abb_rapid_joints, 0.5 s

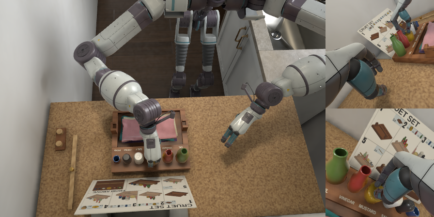R joints 86 55 -51 107 52 -78 42, 785 -291 103, 1 1 -100, 100 2 1, 6, tips 22 40 153, 30 63 154, 6 68 155. L joints 133 50 -113 121 49 -33 57, 710 41 132, 23 -19 -95, -72 62 -30, 40, tips 21 -28 153, 30 -88 155, 6 -88 154. Torso joints 436. Base. Camera 1051 -296 1214, -41 4 -91, 2 100 3
T_ROB_R: MoveAbsJ [85.9,55.1,-50.6,107.4,51.6,-78.3,42.3], vmax, fine, tool0;
T_ROB_R: g_MoveTo 5.7;
T_ROB_R: Set_thumb [22.0,39.6,152.7];
T_ROB_R: Set_index [29.5,63.4,153.6];
T_ROB_R: Set_middle [5.8,68.0,154.7];
T_ROB_L: MoveAbsJ [133.3,49.9,-113.0,120.8,48.5,-32.9,56.7], vmax, fine, tool0;
T_ROB_L: g_MoveTo 39.6;
T_ROB_L: Set_thumb [21.0,-28.2,153.0];
T_ROB_L: Set_index [29.8,-88.2,154.7];
T_ROB_L: Set_middle [6.0,-88.1,154.1];
Set_torso [436.5];
Set_base [0.0,0.0,0.0];

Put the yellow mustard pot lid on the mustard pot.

T_ROB_R: MoveAbsJ [85.6,55.1,-50.6,107.4,51.4,-78.0,42.4], vmax, fine, tool0;
T_ROB_R: g_MoveTo 0.0;
T_ROB_R: Set_thumb [21.9,48.4,149.8];
T_ROB_R: Set_index [29.9,59.2,151.7];
T_ROB_R: Set_middle [6.4,61.0,151.5];
T_ROB_L: g_MoveTo 39.8;
T_ROB_L: Set_thumb [21.2,-28.5,153.0];
T_ROB_L: Set_index [29.7,-87.4,154.7];
T_ROB_L: Set_middle [6.0,-87.8,154.1];
Set_base [-0.2,0.0,0.0];
